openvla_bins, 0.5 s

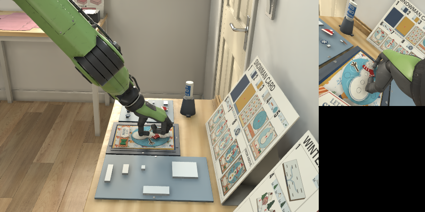R -15 99 1210, 1 89 46, 99 -7 10, 19, tips 17 23 107, 17 71 107, 6 43 74, -10 40 66. Base. Camera 645, 2 -89 -45

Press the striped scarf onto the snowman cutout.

128 133 130 125 128 129 51 128 128 128 128 128 128 128 128 128 128 128 128 128 128 128
